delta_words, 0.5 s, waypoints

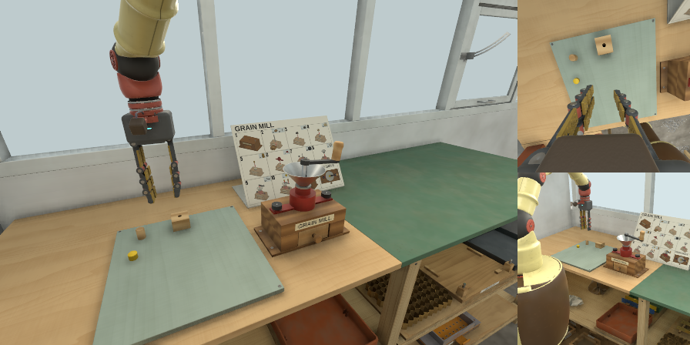R -229 251 510, 2 100 -1, 97 -2 23, 42. Base. Camera 428, -1 38 92, 100 2 0

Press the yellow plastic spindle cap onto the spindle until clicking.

R left 98 down 122 near 28 ccw 10 tipleft 1 B500500500
